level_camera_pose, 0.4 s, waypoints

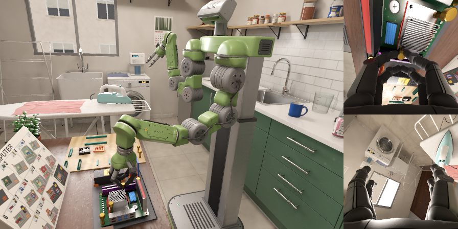R -124 142 1649, -45 62 65, -54 39 -74, 126, tips 18 -74 147, 18 74 147, -18 74 147, -18 -74 147. L -179 543 691, -14 98 11, -84 -6 -54, 9, tips 20 12 145, 18 -13 146, -18 -6 143, -18 6 143. Base. Camera 1381, 1 34 94, 100 -4 0
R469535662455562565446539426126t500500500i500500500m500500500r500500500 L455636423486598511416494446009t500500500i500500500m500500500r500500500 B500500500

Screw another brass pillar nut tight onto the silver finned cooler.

R469536663455562565446539426126 L454634423485599508429495429012t500501500i500499500m500498500r500501500 B500500499
